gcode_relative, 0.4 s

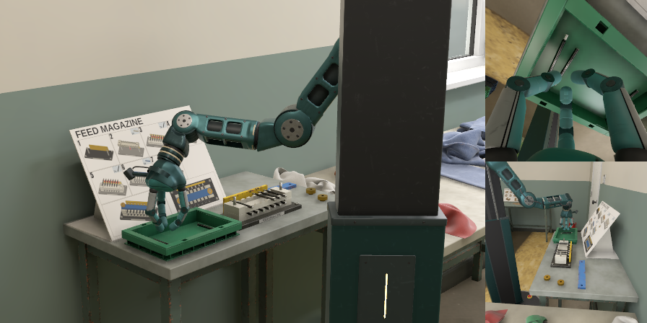R 98 493 60, -3 3 -100, 78 -63 -4, 17, tips 0 -17 152, 14 8 152, -14 8 153. Base. Camera -1674 256 707, 96 3 -27, 3 -100 0

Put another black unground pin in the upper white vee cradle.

G91 G1 X-0.2 Y-0.8 Z-20.4 A0.0 B0.0 C0.0 S11.7
M100 (thumb) 0.0 1.3 -0.4
M100 (index) -1.9 -0.9 -0.7
M100 (middle) 2.7 -1.1 -0.6
